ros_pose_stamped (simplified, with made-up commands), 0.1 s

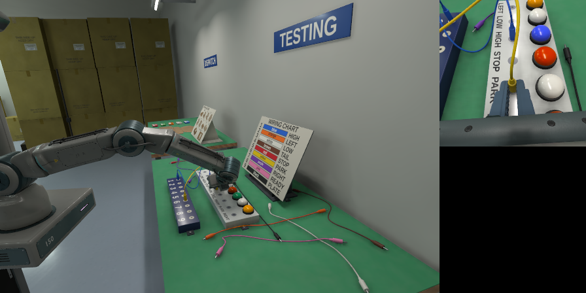R 688 273 53, -25 73 -64, 94 33 1, 10. Base. Camera 718 -691 514, -1 96 -28, 100 -1 -6
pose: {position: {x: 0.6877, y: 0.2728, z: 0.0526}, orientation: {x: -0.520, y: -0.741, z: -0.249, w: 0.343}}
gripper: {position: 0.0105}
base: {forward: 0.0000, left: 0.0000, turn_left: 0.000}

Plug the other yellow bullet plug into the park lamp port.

pose: {position: {x: 0.6865, y: 0.2724, z: 0.0564}, orientation: {x: -0.519, y: -0.741, z: -0.249, w: 0.344}}
gripper: {position: 0.0004}
base: {forward: -0.0001, left: 0.0000, turn_left: 0.000}
